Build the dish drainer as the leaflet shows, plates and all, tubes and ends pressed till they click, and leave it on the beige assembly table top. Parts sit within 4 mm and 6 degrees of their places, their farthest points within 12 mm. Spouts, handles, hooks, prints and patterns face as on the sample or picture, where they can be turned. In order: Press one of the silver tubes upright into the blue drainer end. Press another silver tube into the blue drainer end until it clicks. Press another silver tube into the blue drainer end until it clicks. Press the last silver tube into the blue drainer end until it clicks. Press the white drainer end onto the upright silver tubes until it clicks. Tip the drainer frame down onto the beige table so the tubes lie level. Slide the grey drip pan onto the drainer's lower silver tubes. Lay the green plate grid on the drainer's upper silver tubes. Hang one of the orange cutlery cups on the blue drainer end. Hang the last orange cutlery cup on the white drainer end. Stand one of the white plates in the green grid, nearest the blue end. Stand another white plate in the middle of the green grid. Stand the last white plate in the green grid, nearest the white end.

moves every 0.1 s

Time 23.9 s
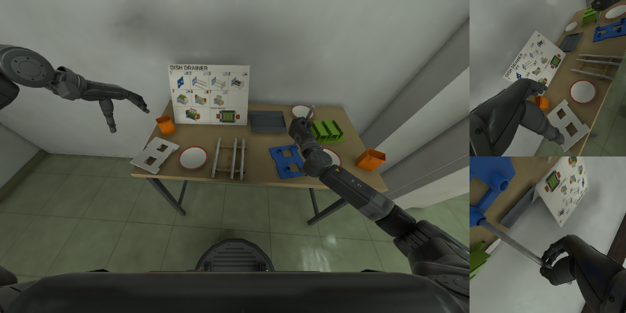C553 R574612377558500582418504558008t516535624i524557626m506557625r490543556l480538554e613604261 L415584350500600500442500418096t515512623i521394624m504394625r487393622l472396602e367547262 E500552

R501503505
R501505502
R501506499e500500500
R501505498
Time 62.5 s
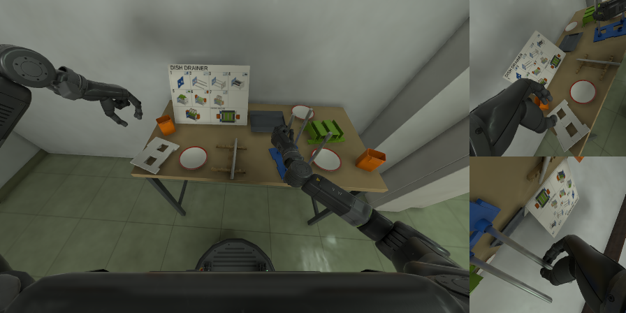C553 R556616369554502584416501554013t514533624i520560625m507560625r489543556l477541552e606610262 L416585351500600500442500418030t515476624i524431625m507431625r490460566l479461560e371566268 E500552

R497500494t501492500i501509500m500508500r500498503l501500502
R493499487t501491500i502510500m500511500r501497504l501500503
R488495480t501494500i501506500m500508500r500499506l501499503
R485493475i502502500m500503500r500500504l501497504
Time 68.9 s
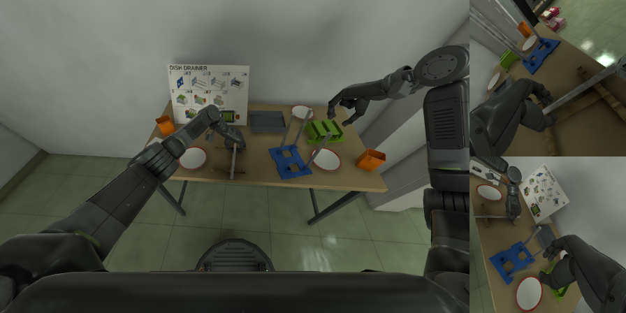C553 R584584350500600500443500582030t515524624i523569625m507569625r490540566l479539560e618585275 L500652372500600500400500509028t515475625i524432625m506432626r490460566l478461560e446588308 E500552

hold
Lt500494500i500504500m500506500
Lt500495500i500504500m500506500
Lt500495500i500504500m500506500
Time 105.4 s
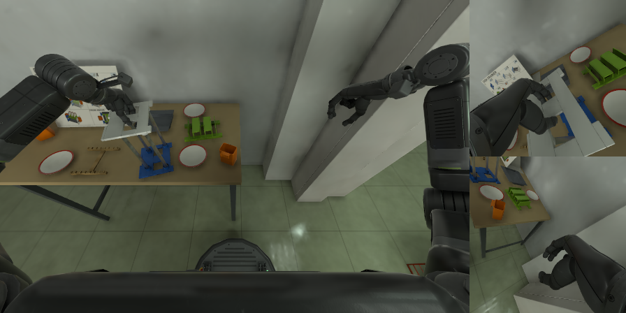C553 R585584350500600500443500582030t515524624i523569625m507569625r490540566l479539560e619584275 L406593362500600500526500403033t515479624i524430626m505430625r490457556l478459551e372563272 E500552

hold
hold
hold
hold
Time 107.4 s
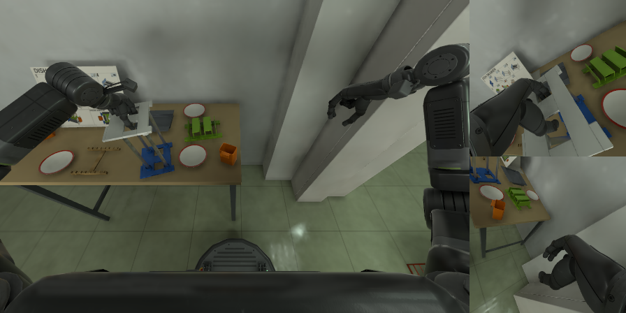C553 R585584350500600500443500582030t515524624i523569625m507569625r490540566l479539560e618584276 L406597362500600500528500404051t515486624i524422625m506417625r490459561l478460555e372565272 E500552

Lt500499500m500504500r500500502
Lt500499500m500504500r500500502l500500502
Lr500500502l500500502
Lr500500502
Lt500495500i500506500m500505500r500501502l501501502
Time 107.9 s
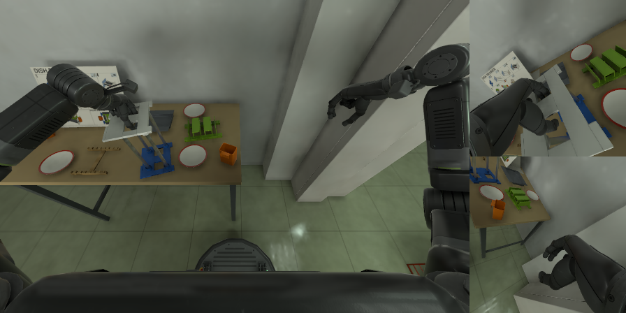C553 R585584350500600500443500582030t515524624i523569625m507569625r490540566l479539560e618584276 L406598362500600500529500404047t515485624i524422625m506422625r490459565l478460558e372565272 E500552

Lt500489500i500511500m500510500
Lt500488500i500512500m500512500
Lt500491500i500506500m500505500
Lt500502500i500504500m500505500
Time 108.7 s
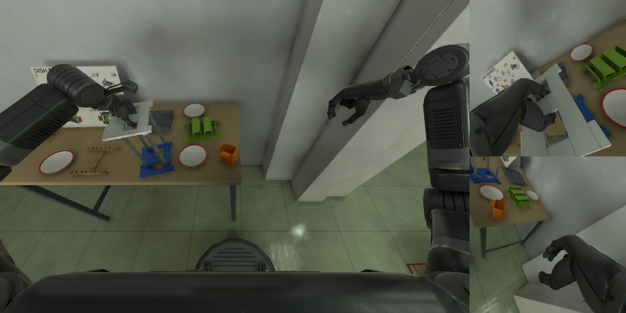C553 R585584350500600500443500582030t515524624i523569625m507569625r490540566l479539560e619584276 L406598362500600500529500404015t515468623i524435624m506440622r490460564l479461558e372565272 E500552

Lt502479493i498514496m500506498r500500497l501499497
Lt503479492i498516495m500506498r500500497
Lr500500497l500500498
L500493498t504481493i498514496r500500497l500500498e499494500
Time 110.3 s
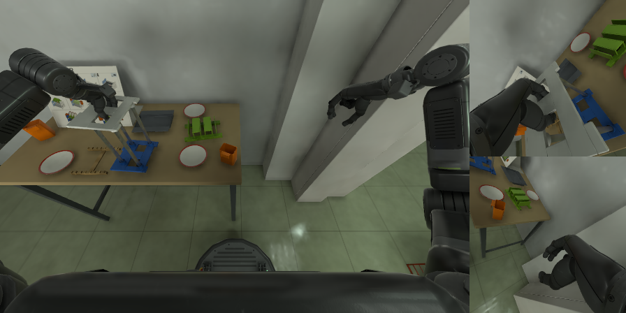C553 R585584350500600500443500582030t515524624i523569625m507569625r490540566l479539560e619584276 L390590362470596500500500400017t515471624i523436625m507440623r490457556l478458551e370560269 E500552

L502499499500500520500t501492498i499506498m499502499
L502500499500500521500t501495499i499505499m499501500
L502501499500500521500t501497500i500503500r500500501l500500501
L501502498500500521500m500499500r500500502
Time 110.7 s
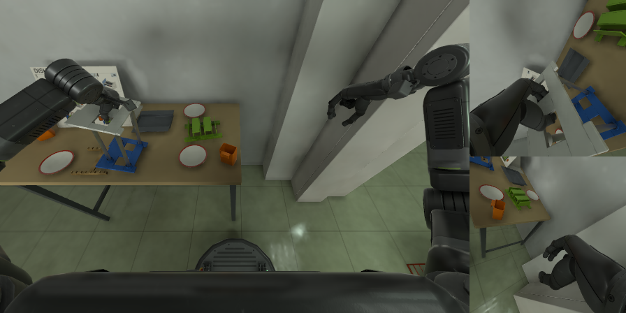C553 R585584350500600500443500582030t515524624i523569625m507569625r490540566l479539560e619584275 L389590362445583500501500400019t515472624i524435626m506439624r490457556l478458551e373562273 E500552

L502502498500500521500t500497499l501501502
L502504499500500521500t500497499i500503499m500499500r500501503l501501502
L502506499500500521500t499498499m500499500r500501503l501501503e507504511
L501508499500500520500t499499500i500501500r500501503
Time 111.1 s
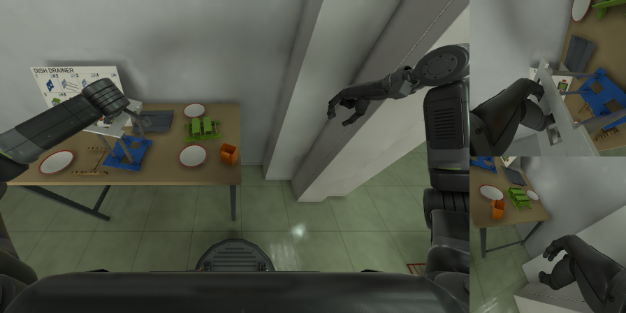C553 R585584350500600500443500582030t515524624i523569625m507569625r490540566l479539560e619584275 L388592362423564500500500400019t515472624i524437625m507437625r490458559l479459554e375564278 E500552

L502510499500500519500r500501503l500501503
L507512499500500517500t500498500
L515513499500500513500l500500501
L526512499500500508500t500499500
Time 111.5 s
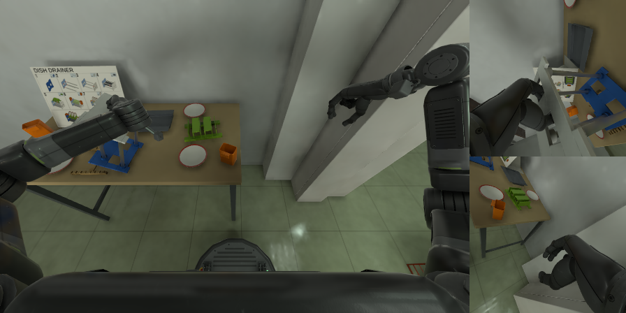C553 R585584350500600500443500582030t515524624i523569625m507569625r490540566l479539560e619584275 L391596362411545500500500400020t515472624i524437626m507437625r490459562l478460556e379567282 E500552

L538516499500500504500t501498500i500502500m499501500
L544520499l501500501
L546525500500500501500m500500501r500500501e529516524
L543528500
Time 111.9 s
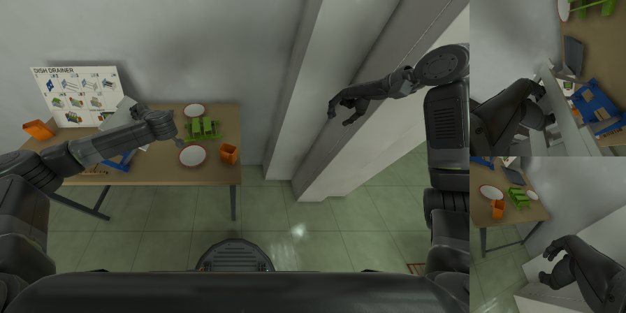C553 R585584350500600500443500582030t515524624i523569625m507569625r490540566l479539560e618584276 L407604362409541500500501400019t515472625i524437626m506437625r490459563l479460557e389574291 E500552

L540532500500500501500
L531537499t500499500r500500501l500501501
L518544499
L504547499500500501500
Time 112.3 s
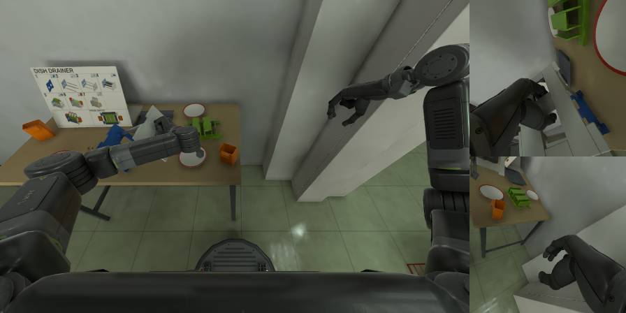C553 R584584350500600500443500582030t515524624i523569625m507569625r490540566l479539560e618584275 L420619362408540500500500400019t516472625i524437626m506437625r491459564l479461558e400583296 E500552

L496547499e509518496
L494541498t499499499e506514496
L496532499e506511497
L499524499t500498499
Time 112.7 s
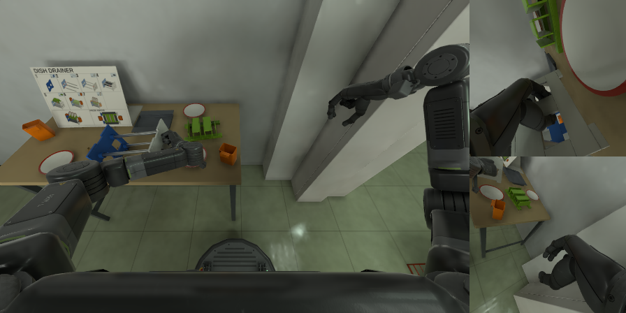C553 R584584350500600500443500582030t515524624i523569625m507569625r490540566l479539560e618584275 L419636362407538500500501400023t514474625i524434627m506437625r490460563l479461558e404590295 E500552

L500518499r500500501
L500513498t501497500
L499506499
hold
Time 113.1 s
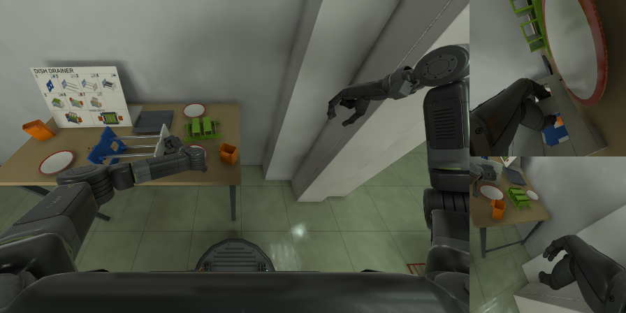C553 R584584350500600500443500582030t515524624i523569625m507569625r490540566l479539560e618585275 L419641362407537501500501400024t514475625i524433627m506437625r490460563l479461558e405592295 E500552

hold
Lt501498500i500503499
Lt500500499i500501500r500499500
Lt500501500i500499500m500499500r499500500
Lt500502500i500498500m500498500r500501500
Lt500502500i500498500m500497500r500501500
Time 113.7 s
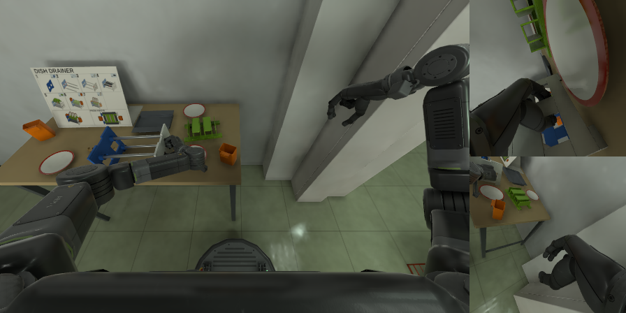C553 R584584350500600500443500582030t515524624i523569625m507569625r490540566l479539560e618585276 L420642363408538500500501400028t513477625i524431627m506436625r490460563l479461558e405592295 E500552

Lt501503500i500497500m500496500
Lt501507500i499492499m500491500r500499501l500500501
Lt501510499i500489498m500487500r500499502
Lt501513499i500487498m500484500l500500501
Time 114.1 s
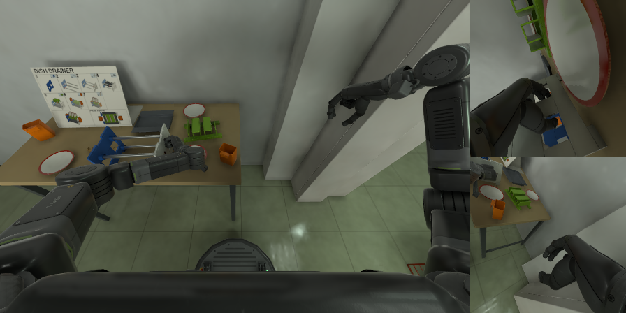C553 R584584350500600500443500582030t515524624i523569625m507569625r490540566l479539560e618585275 L420642362408539500500500400043t514483625i523423626m506427625r490460564l479461559e405592295 E500552

Lt501508499i500492499r499499503
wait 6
Lr501500500
hold
L498500499
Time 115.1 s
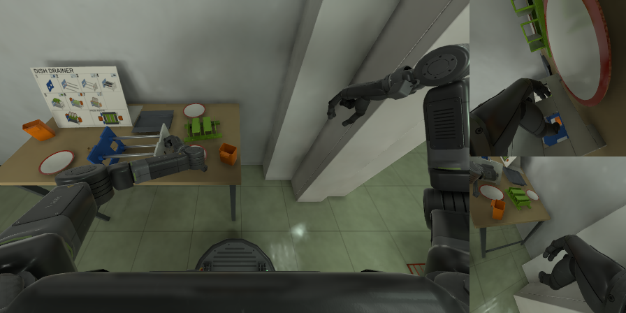C553 R585584350500600500443500582030t515524624i523569625m507569625r490540566l479539560e618585275 L419642362408539500500500400061t515492624i523415625m506416625r490459567l479461559e405592294 E500552

hold
L498499499
hold
Lr499500499
hold
L502498500
L508495501
L515492502
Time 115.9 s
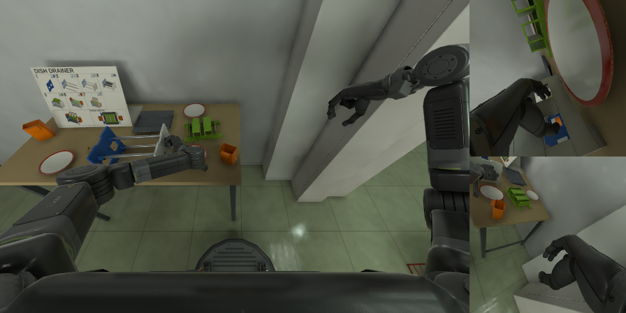C553 R585584350500600500443500582030t515524624i523569625m507569625r490540566l479539560e618585275 L421641363408539500500500400061t515492624i523415625m506416625r490460566l478461559e406592295 E500552

L520490502
L522488502
L524485502
L522484501
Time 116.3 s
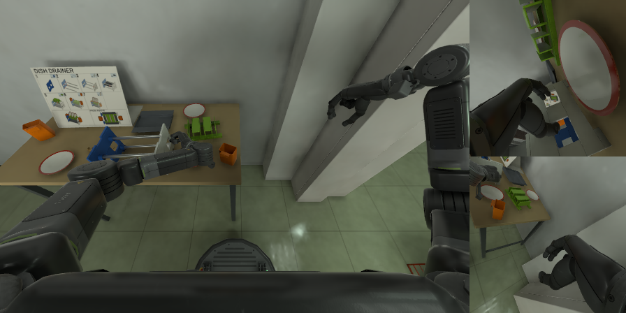C553 R585584350500600500443500582030t515524624i523569625m507569625r490540566l479539560e618585275 L429637364408539500500500400061t515492624i523415625m506416625r490460566l478461559e412592298 E500552

L517485500
L510489500e506494507
L505494499
hold
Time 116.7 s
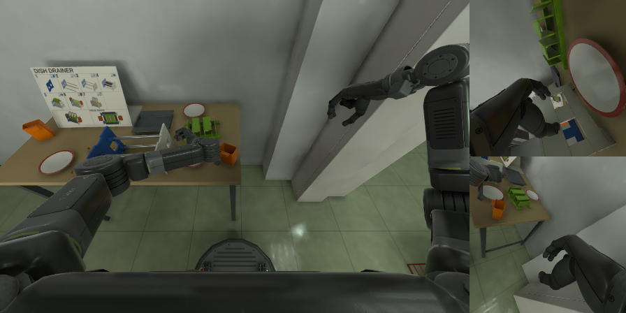C553 R584584350500600500443500582030t515524624i523569625m507569625r490540566l479539560e618584275 L435632364408539500500500400061t515492624i523415625m506416625r490460566l478461559e415590301 E500552

L499499499
hold
Rt500502500i500498500m500498500 L499498499
Rt500504500i500496500m500496500 L498490499499501498500
Rm500496500 L497479498499502496500
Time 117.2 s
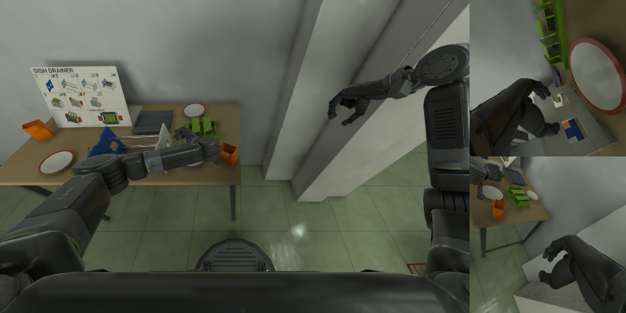C553 R584584350500600500443500582025t515527624i523567625m507567625r490540566l479539560e618584275 L435630364409541500499499400061t515492624i523415625m506416625r490460566l478461559e414590301 E500552

Rt500503500i500497500m500497500 L494464496498504493500
Rt501507499i500497499m499497499r500500499l500500499 L493453494497505490500
Rt500500501i500499500m500499500r500499500l501500500 L491444494496506487500
Rt500503500i500498500m500498500r500499500 L490441493495507485500e469471493
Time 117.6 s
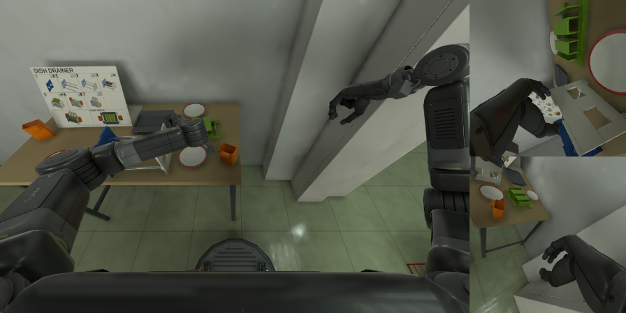C553 R584584350500600500443500582019t515530624i523564625m506564625r490540566l479539559e618584275 L432611362416554505491496400061t515492624i523415625m506416625r490460566l478461559e403582299 E500552

Rt501512497i499494499m500493498r500500498l500500498 L489443492495507484500e469471491
Rt500499500i500501500m500501500r500501500l500500501 L487445492494508483500e470473488
Rm500503501l500500501 L486454491494508483500e473479485
Ri501504501 L486460491494508483500e474481483
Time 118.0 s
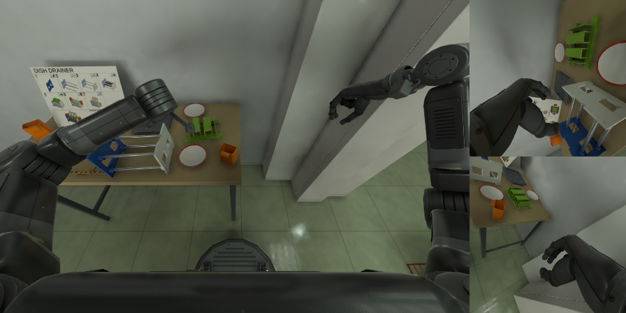C553 R585584350500600500443500582018t515531624i523564625m506564625r490541566l479539560e618584275 L428591359432573509478491403061t515492624i523415625m506416625r490460566l478461559e391571294 E500552

Rr500500501 L485467490494508482500
L486474491494508482500
L486480491495508482500
L486485491495508483500
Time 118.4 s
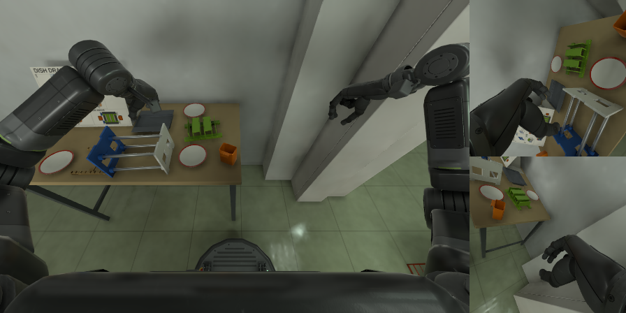C553 R585584350500600500443500582020t515529624i524565625m506564625r490540566l479539560e618584276 L424582356453588509465491407061t515492624i523415625m506416625r490460566l478461559e381566286 E500552

L485490491494508482500
L486495491494508482500
L487500491494508482500
L487503492495508483500
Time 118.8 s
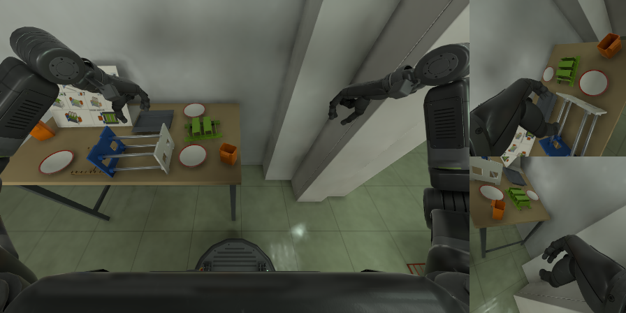C553 R585584350500600500443500582020t515529624i524565625m506564625r490540566l479539560e618584276 L419581353478597506452494413061t515492624i523415625m506416625r490460566l478461559e374565276 E500552

L488505493495508483500
L489507494495507484500
L492506495496506487500
L495505497497504492500
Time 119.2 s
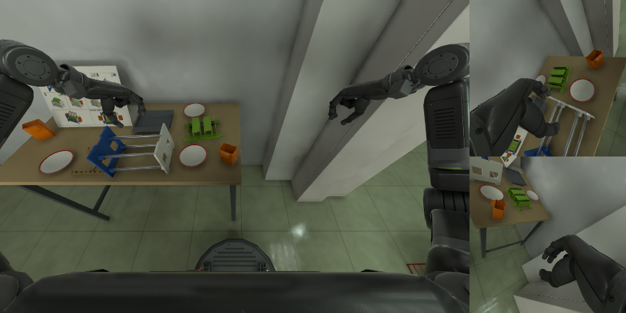C553 R585584350500600500443500582020t515529624i524565625m506564625r490540566l479539560e619584276 L416584351498600501443499418061t515492624i523415625m506416625r490460566l478461559e371566268 E500552

L498502498499502496500
hold
hold
hold
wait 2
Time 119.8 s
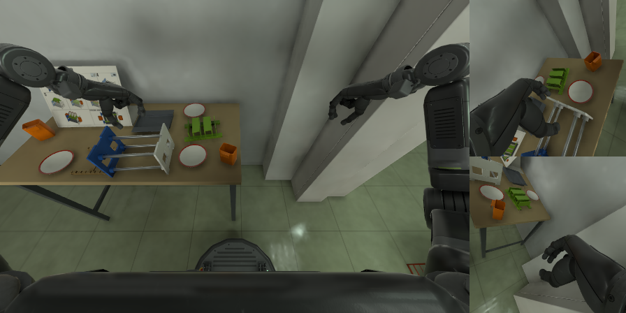C553 R585584350500600500443500582020t515529624i524565625m506564625r490540566l479539560e618584276 L416584350500600500442500418061t515492624i523415625m506416625r490460566l478461559e370566267 E500552

L501499499
hold
R501499499 L501499499
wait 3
B501502504
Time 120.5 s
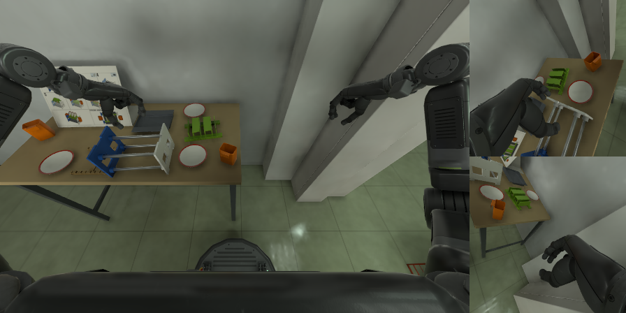C553 R585584350500600500443500582020t515529624i524565625m506564625r490540566l479539560e619584276 L416584350500600500442500418061t515492624i523415625m506416625r490460566l478461559e370566267 E500552

B505509515
B511519531
B516529547
B519536560
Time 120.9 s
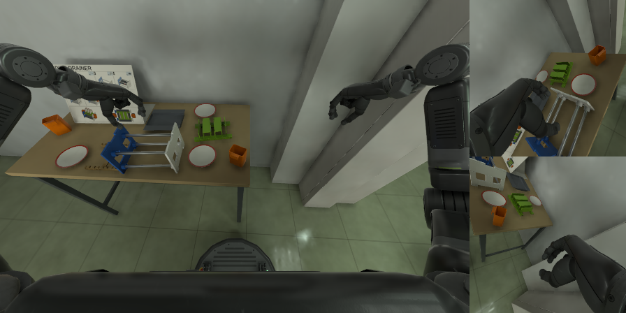C553 R584584350500600500443500582020t515529624i524565625m506564625r490540566l479539560e616584277 L415584351499600501442500418061t515492624i523415625m506416625r490460566l478461559e368566268 E500552

B522542569
B523544573
B523545575
B521542570
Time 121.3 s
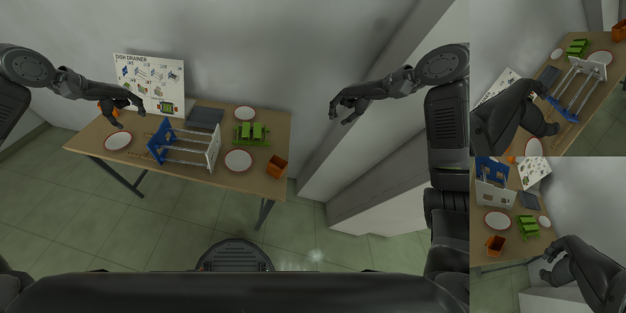C553 R585584350500600500443500582020t515529624i524565625m506564625r490540566l479539560e619584275 L416585350500600500443500418061t515492624i523415625m506416625r490460566l478461559e370566267 E500552

L501498497500500500500 B519538562
B516531550
B512521535
B506510519
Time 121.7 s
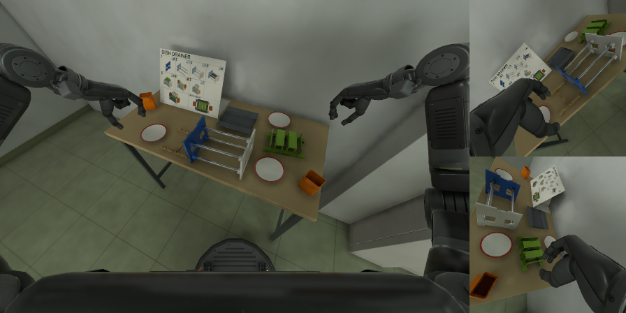C553 R585583350501600500443501582020t515529624i524565625m506564625r490540566l479539560e620584275 L417585350501600500443500418061t515492624i523415625m506416625r490460566l478461559e372566267 E500552

B504504511
B508505515
B517512531
R495500504 B526519547
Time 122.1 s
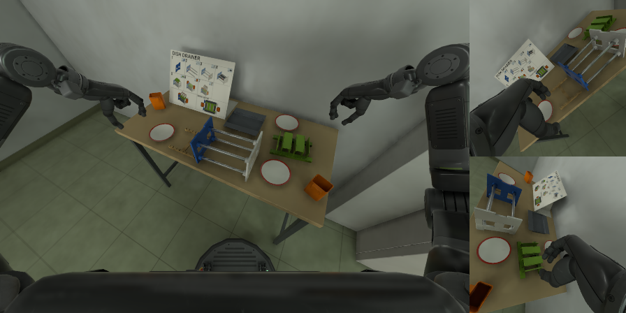C553 R584584351500600501443499582020t515529624i524565625m506564625r490540566l479539560e617584277 L416583351499600501442500418061t515491624i523415625m506416625r490460566l478461559e368566270 E500552

B533525561
B537528569
B539530574
B539531574
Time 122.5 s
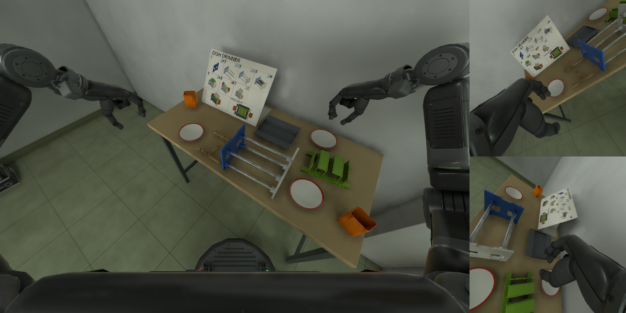C553 R585584350500600500443500582020t515529624i524565625m506564625r490540566l479539560e618584275 L416585350500600500443500418061t515492624i523415625m506416625r490460566l478461559e370566267 E500552

B537529571
B533525563
B527520552
B521515539
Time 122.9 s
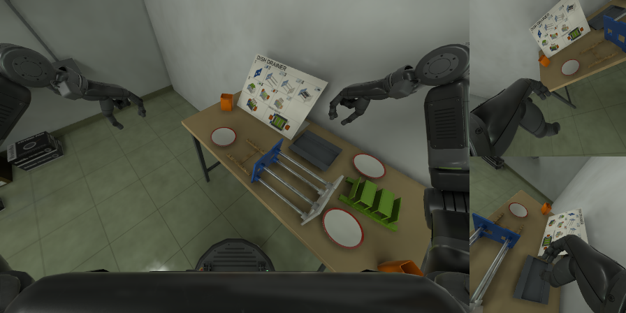C553 R585584350501600500443501582020t515529624i524565625m506564625r490540566l479539560e619584275 L416585350500600500443500418061t515492624i523415625m506416625r490460566l478461559e371566266 E500552

B512509522
hold
hold
hold
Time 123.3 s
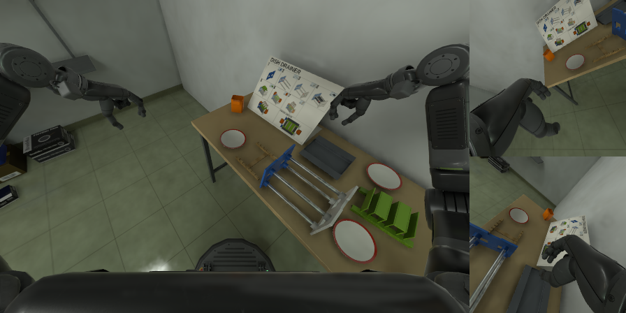C553 R585584350501600500443500582020t515529624i524565625m506564625r490540566l479539560e619584275 L416584350500600500442500418061t515492624i523415625m506416625r490460566l478461559e371566267 E500552

hold
hold
hold
hold
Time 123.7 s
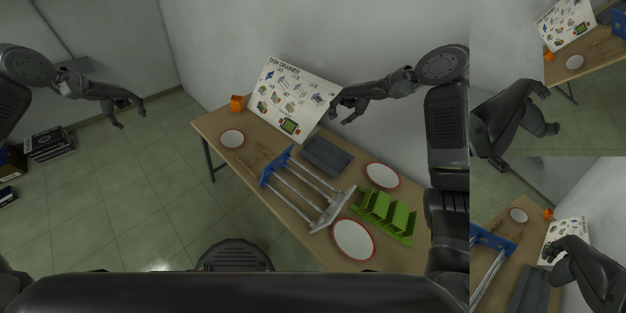C553 R585584350500600500443500582020t515529624i524565625m506564625r490540566l479539560e619584276 L416584350500600500443500418061t515492624i523415625m506416625r490460566l478461559e370566267 E500552

hold
hold
R501500499500497499500
R502501499500494497500
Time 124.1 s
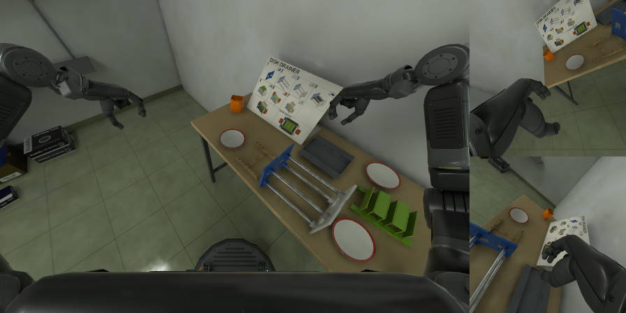C553 R585584350501600500442500581020t515529624i524565625m506564625r490540566l479539560e618584276 L416584350500600500443500418061t515492624i523415625m506416625r490460566l478461559e370566268 E500552

R503502499499489495500
R504504498499485494500
R504507498499483494500
R504510498499482493500
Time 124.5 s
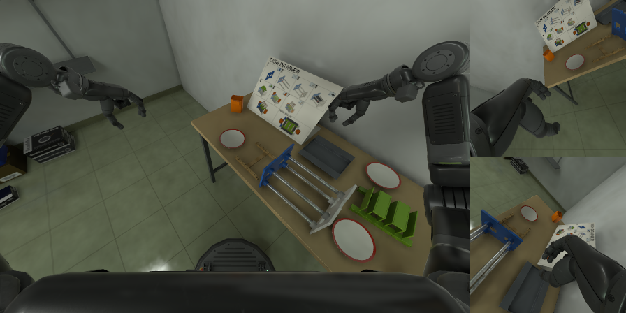C553 R587586350509600500428507569020t515529624i524565625m506564625r490540566l479539560e618583277 L416584350500600500443500418061t515492624i523415625m506416625r490460566l478461559e370566268 E500552

R502512499500482492500
R502515499500482492500
R502518499499481492500
R502520499499481492500
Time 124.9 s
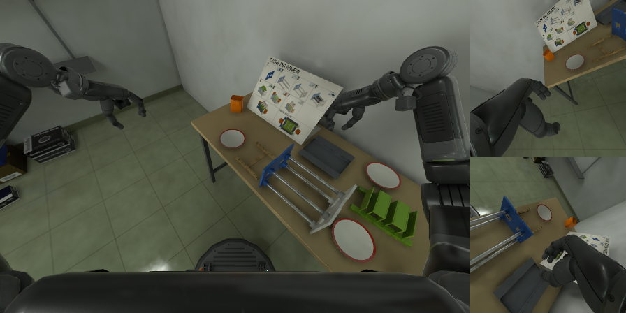C553 R588592350519598502414516548020t515529624i524565625m506564625r490540566l479539560e618582279 L416584350500600500443500418061t515492624i523415625m506416625r490460566l478461559e370566268 E500552

R502522499499481492500
R503523498499482493500
R503525498499482493500
R503526498499482492500
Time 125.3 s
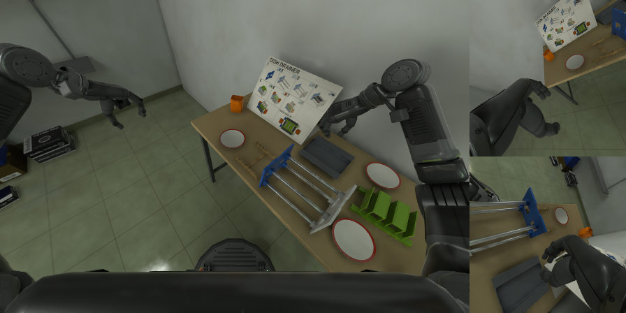C553 R589602350529596507406526523020t515529624i524565625m506564625r490540566l479539560e617584279 L416584350500600500443500418061t515492624i523415625m506416625r490460566l478461559e370566268 E500552

R502527498499482492500
R502528498499481492500
R502528498500482493500
R502529498500482493500
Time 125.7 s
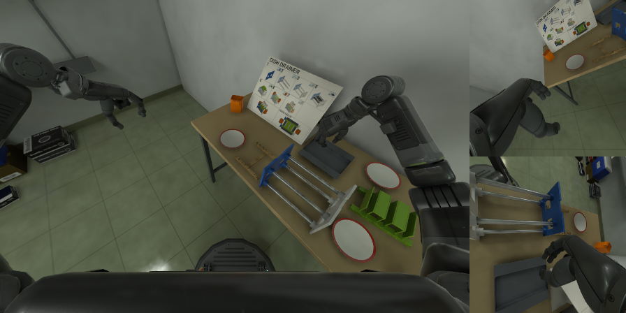C553 R590614350536592515407537498020t515529624i524565625m506564625r490540566l479539560e616586278 L416584350500600500443500418061t515492624i523415625m506416625r490460566l478461559e370566267 E500552

R503529498499482492500
R503528498499481492500
R503528498499481492500
R503528498499482493500
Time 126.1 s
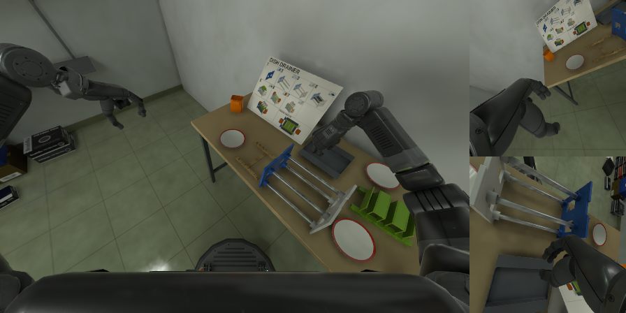C553 R592626350541588524416547474020t515529624i524565625m506564625r490540566l479539560e615588278 L416584350500600500443500418061t515492624i523415625m506416625r490460566l478461559e370566268 E500552

R503526498500482493500
R503525498500483493500
R502520498500485493500
R502517498499487494500
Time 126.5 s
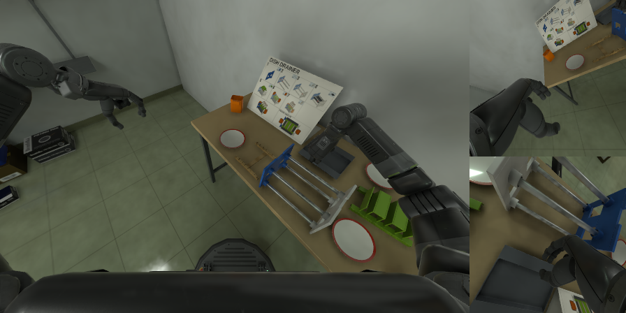C553 R593636350543584533429554455020t515529624i524565625m506564625r490540566l479539560e614590278 L416584350500600500443500418061t515492624i523415625m506416625r490460566l478461559e370566268 E500552

R502511498500490496500
R502508499500493498500
R501505499500496498500
R500503499500498499500
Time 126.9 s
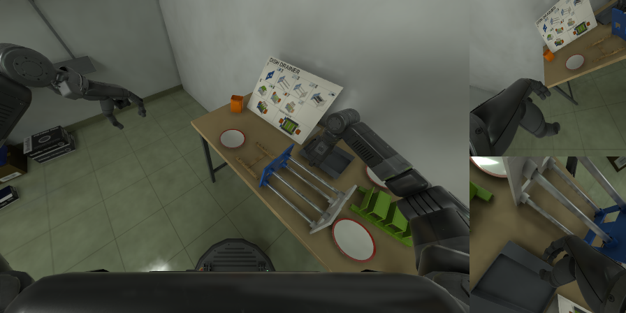C553 R594640350543582538437557447020t515529624i524565625m506564625r490540566l479539560e614591277 L416584350500600500443500418061t515492624i523415625m506416625r490460566l478461559e370566268 E500552

R500501499500499499500
hold
hold
hold
R501507499
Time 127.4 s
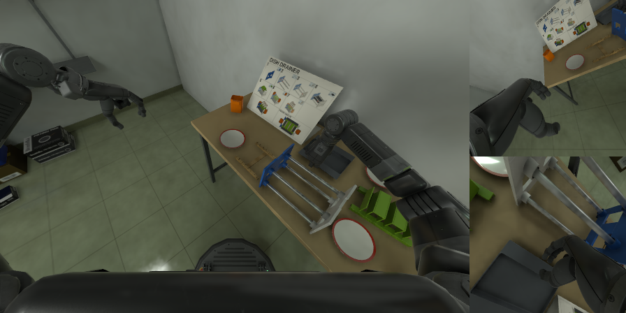C553 R594641350543582538438558446020t515529624i524565625m506564625r490540566l479539560e613591277 L416584350500600500443500418061t515492624i523415625m506416625r490460566l478461559e370566268 E500552

R501515498
R501522497500499500500
R501521498
R501518499
